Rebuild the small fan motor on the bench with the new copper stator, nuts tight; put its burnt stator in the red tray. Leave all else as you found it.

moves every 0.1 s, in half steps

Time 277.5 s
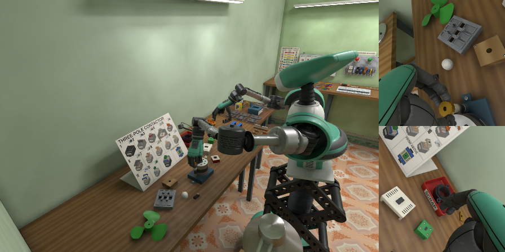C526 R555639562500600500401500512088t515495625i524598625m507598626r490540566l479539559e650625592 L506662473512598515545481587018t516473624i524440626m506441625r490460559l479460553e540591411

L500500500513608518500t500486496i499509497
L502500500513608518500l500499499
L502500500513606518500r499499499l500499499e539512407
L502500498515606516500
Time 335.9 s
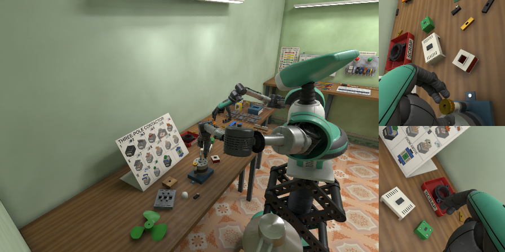C526 R555638562499600500401499512088t515495625i524598625m507598626r490540566l479539559e651624592 L522662494487598484494484402025t515473624i524433626m506433625r490459560l479461557e544584401

L504506498510420512500l500500502e503514482
Re500498500 L500496502510418514500r500500502l500500501e498528488
L498500498512412514500m500499500
L498498500515406516500r500499501
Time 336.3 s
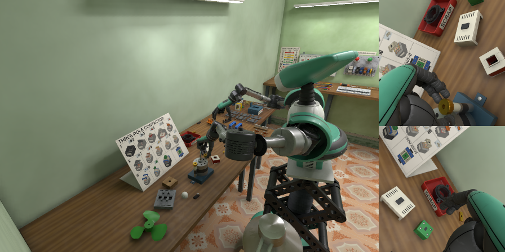C526 R555638562500600500401500512088t515495625i524598625m507598626r490540566l479539559e651625592 L523663493488598484551493414026t515474624i524433626m506433625r490461564l478461559e544587399

L500500502513400516500r500499501l500500501e480500559
L500500504513394516500r500499501
L500500502513390518500r500499501
L500500500513388518500r500500501e482514605
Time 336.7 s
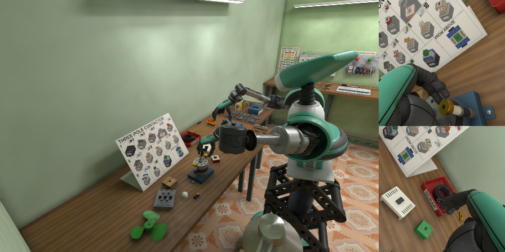C526 R555639562500600500401500512088t515495625i524598625m507598626r490540566l479539559e650625592 L523662494488598486595507471026t515474624i524433626m506432625r490460565l478461560e539589413

L500500500513390518500
L502500500513390516500e500502610
L504500500511390516500e512474610
L502498500511388516500e524456609
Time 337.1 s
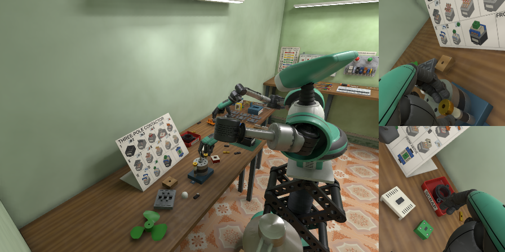C526 R555639562500600500401500512088t515495625i524598625m507598626r490540566l479539559e650625592 L523663494488598486587517547026t515474624i524433626m506432625r490460566l478461560e539589434

L500498500511392516500e527464591
L500498500510408514500e522482567
L500496500508428510500
L502498500508440508500e509504530
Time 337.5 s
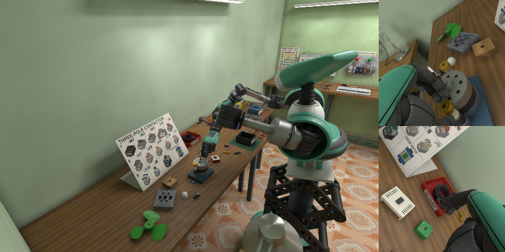C526 R555639562499600500401499512088t515495625i524598625m507598626r490540566l479539559e650625592 L522662494487598485537519591026t515474624i524433626m506432625r490460566l478461560e543585449

L502500498506450506500e519476535
L500498500504472504500
hold
hold
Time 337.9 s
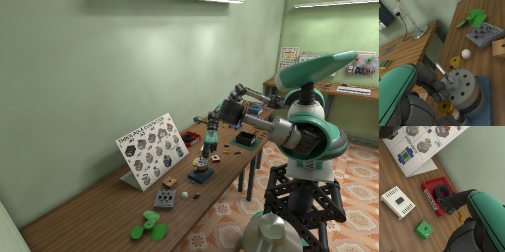C526 R555639562500600500401500512088t515495625i524598625m507598626r490540566l479539559e650625592 L523662494487598485515517597026t515474624i524433626m506432625r490460566l478461560e546582453

L500500498500500500500
hold
hold
Lt500497500i500505500m500504500
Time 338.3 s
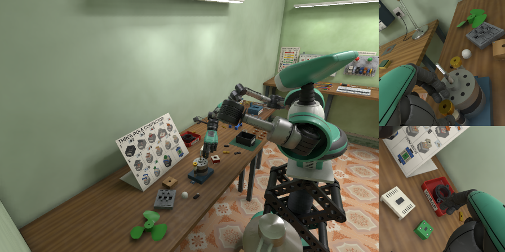C526 R555639562500600500401500512088t515495625i524598625m507598626r490540566l479539559e650625592 L523662494487598485515517598026t515474624i524433626m506432625r490460566l478461560e546582453

Lt500496500m500505500
Li500506500m500505500
Lt500501500m500505500
Li500501500m500505500
Lt500497499i500503499m500501499
Lt500491498i499505498m500502498r500499499l501500498
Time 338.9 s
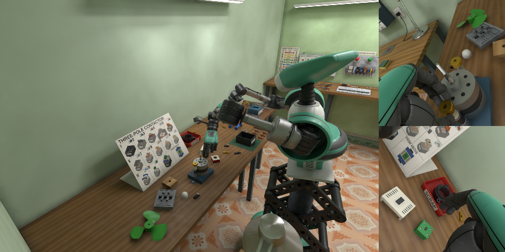C526 R555639562499600500401500512088t515495625i524598625m507598626r490540566l479539559e650625592 L523662494487598485515517597020t515473624i524438626m506438625r490460566l478461560e546582453

Lt501486497i499507498m500504498r500500497
Lm500505498l501499497
Li499507498r500500497
L500500500498516498500i498508498m500506498r500500497l501500497
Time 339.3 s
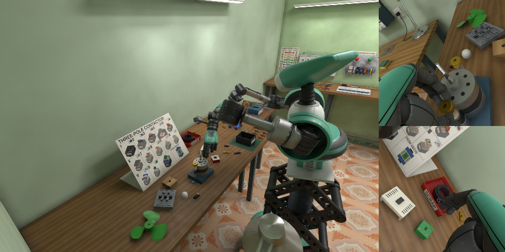C526 R555639562500600500401500512088t515495625i524598625m507598626r490540566l479539559e650625592 L523662494487598485516517597018t515470624i524438626m506438625r491460562l479460557e546582453

L500500500492556492500t501488497l500500498e506474492
L498500498488592486500i498509497r500500497l500500498
L500500498485606484500t501487496m500506497r499500497l500500498e490474448
L498500498485608484500i499509497l500499498
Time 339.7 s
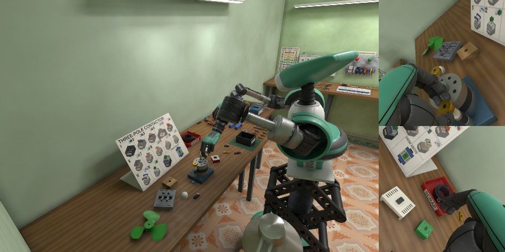C526 R555639562499600500401499512088t515495625i524598625m507598626r490540566l479539559e650625592 L523662494487598485572519567017t516470624i523438626m506439625r490460559l479460554e545577447

L498500500485608484500r500499498l500499498
L500500500485608482500e491480416
L500500500485608482500e486502398
L500500500485610484500i499508498r499499499l500499499e486524378
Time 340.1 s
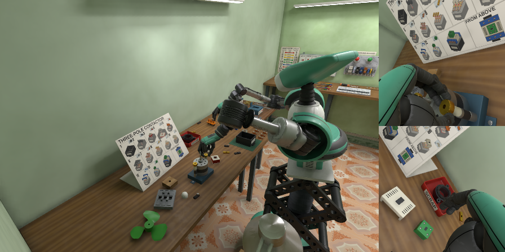C526 R555638562499600500401499512088t515495625i524598625m507598626r490540566l479539559e650625592 L523662494488598485599511495017t516471624i524439625m507439625r491459557l479459552e543574430

L500500500485610484500e492538370
L500500500485608484500e502542380
L500498500487608484500r500499499
L502500500487604484500
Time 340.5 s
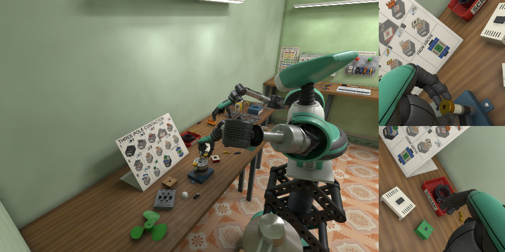C526 R555639562500600500401500512088t515495625i524598625m507598626r490540566l479539559e650625592 L522662494487598485567497426017t516471624i524438626m507439624r490458556l478458551e543580406

L502500500487594484500
L502500500490584486500e509492480
L502498500490578486500e502504490
L502498500490576488500t501486496m499504499r500499500
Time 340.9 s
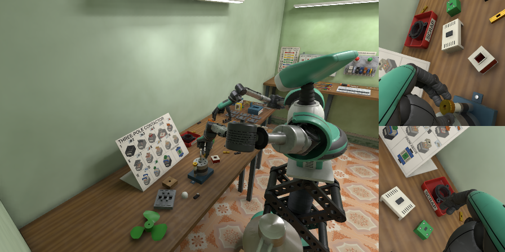C526 R555639562499600500401500512088t515495625i524598625m507598626r490540566l479539559e651625592 L522662494487598485513487402017t516471624i524438626m506440624r490458556l478458551e545581400

L502498500490576486500
L502498498490582486500
L502500498488590486500t501487496m500503499
L502500500485600484500e478530561
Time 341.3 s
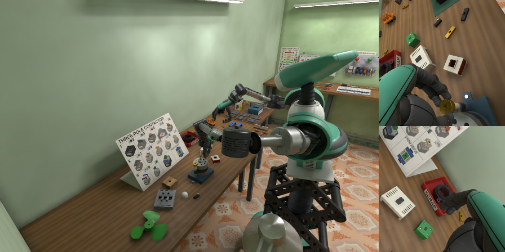C526 R555639562500600500401500512088t515495625i524598625m507598626r490540566l479539559e651624592 L522662494487598485455481413017t515471624i524438626m506439624r490457556l478458551e542588404

L502500500485606484500
L502500500485610484500e481522597
L502500498485610484500
L502500498485610484500t502489497m501503499l500500499e496512608
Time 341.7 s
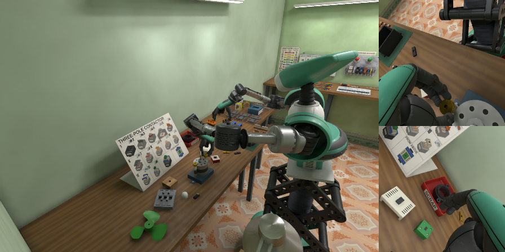C526 R555639562500600500401500512088t515495625i524598625m507598626r490540566l479539559e650625592 L522662494488598486405484472017t515471624i524438626m506439624r490457556l478458551e538593422

L502500498485610484500t501490498i498508498m501502500
L502500498483610485500t502489497i498508497m500503499e513504598
L500500498483608485500t501491498i498507498m500502500
L500500498488588488500t501489497i499508497m500503499
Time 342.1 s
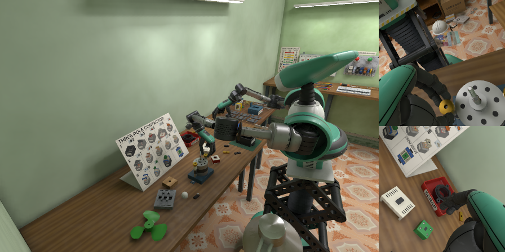C526 R555639562499600500401500512088t515495625i524598625m507598626r490540566l479539559e650625592 L523662494488598485412496548017t516470624i524438626m506439625r490457556l478458551e540595442

L500500498492548494500t501491498i499508497m500502499
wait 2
L500498498500500500500
Lt501490498
Lt501491498
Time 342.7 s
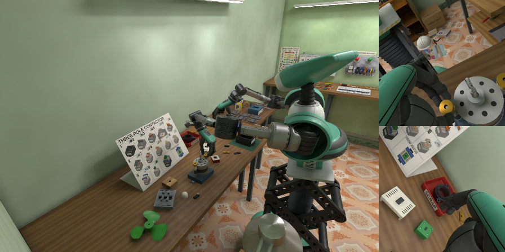C526 R555639562499600500401500512088t515495625i524598625m507598626r490540566l479539559e651625592 L523662494488598485419499559017t516470624i524438626m506439625r490457556l478458551e541595446

L500500498500498500500t500495499i499504499m500501500
L500500498500494500500t500499500i500501500m500501500
L500500498504476504500t500501500i500499500m500499500
L500502500508442510500t500502500i500498500m500498500e491496466
